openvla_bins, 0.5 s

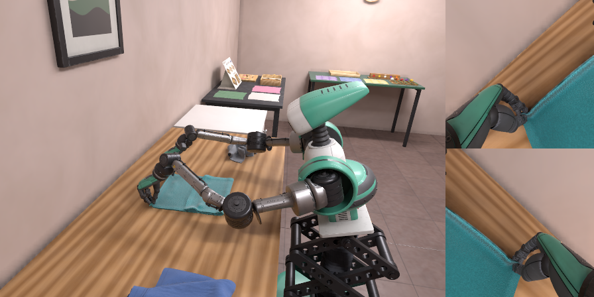R -248 115 1555, 2 93 37, -100 -1 8, 0, tips 15 37 125, 24 53 126, 8 53 126, -10 41 58, -21 40 53. L -288 210 1321, 2 93 36, 97 7 -23, 0, tips 16 -38 125, 26 -51 126, 8 -51 126, -10 -41 57, -22 -41 51. Base. Camera 1540, 3 -92 -39

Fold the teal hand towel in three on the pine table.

139 107 116 130 112 155 0 128 128 128 128 128 128 128 128 128 127 129 126 127 130 127 139 107 119 136 122 157 0 128 128 128 128 128 128 128 128 128 129 127 127 128 128 128 128 128 128
